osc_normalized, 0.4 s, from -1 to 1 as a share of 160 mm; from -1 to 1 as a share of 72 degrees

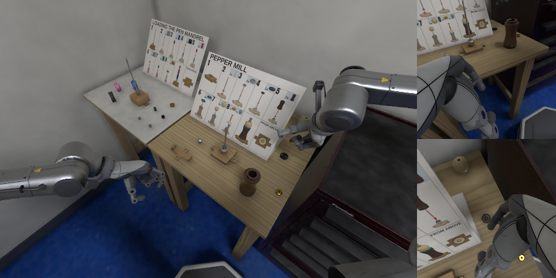R 505 -308 154, 39 54 -74, 4 -82 -58, 28, tips 15 20 122, 16 81 124, 6 47 80, -11 44 71. L 400 144 63, -39 -28 -88, -59 81 0, 27, tips 15 -21 122, 17 -81 123, 7 -47 80, -11 -43 71. Base. Camera 132 -9 624, 64 -7 -76, -11 -99 0

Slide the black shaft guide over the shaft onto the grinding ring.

[0.056, -0.258, -0.152, -0.331, -0.010, 0.180, 0.46, 0.000, 0.000, 0.000, 0.000, 0.000, 0.000, 0.000, 0.000, 0.000, 0.000, 0.000, 0.000, 0.000, 0.000, 0.000, 0.000, 0.000, 0.000, 0.47, 0.000, 0.000, 0.000, 0.000, 0.000, 0.000, 0.000, 0.000, 0.000, 0.000, 0.000, 0.000, 0.000, 0.000, 0.000]
